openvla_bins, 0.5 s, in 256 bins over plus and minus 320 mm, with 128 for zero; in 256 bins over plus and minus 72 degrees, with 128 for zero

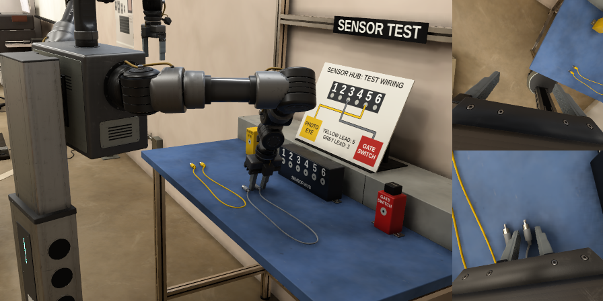R 104 116 1620, -16 80 59, 92 -10 38, 31. L -290 -381 1959, -2 95 31, 65 25 -72, 110. Base. Camera 1478, 2 -95 -31

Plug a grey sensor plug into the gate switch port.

128 128 128 128 128 128 0 128 128 128 128 128 128 255 128 128 128
